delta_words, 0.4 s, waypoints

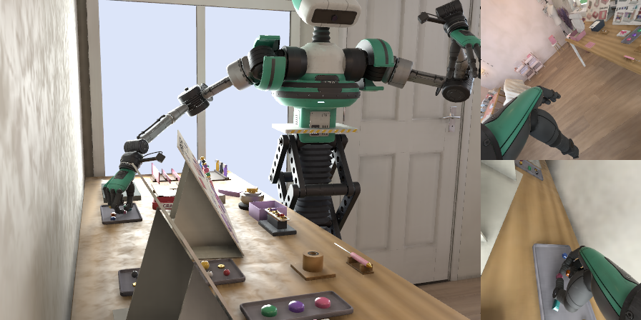R -360 384 1365, 0 100 0, -35 0 -94, 2, tips 18 34 106, 18 58 108, 6 44 65, -10 42 57, -22 41 52. L 649 -48 1352, 0 100 0, -21 0 98, 96, tips 15 12 123, 21 -106 124, 4 -106 125, -13 -107 122, -28 -104 102. Base. Camera 391, 0 15 99, 100 -1 0

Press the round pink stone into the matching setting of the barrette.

R left 5 up 80 near 19 ccw 6 close 2t500503498i501496498m500500500r500500500l500500500 L right 0 B500500500
